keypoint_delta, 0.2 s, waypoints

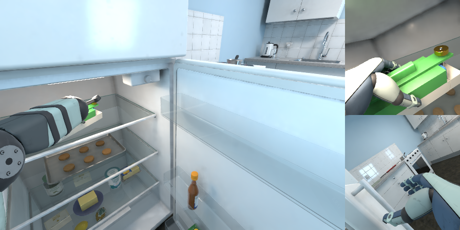R 626 171 20, -90 0 44, 44 0 90, 66, tips 13 0 104, 18 79 105, 4 78 106, -11 79 102. L -393 270 564, -10 80 59, 85 38 -36, 62, tips 12 -3 106, 18 -80 107, 3 -76 106, -11 -75 103. Base. Head 0 25. Camera 1133, 0 42 91, 100 0 0

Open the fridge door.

R501500499497500497501500505t500499500i500500500m500500500r500499500 L472500517492493506517507495t502464495i500513501m501513498r501507500 B500500500
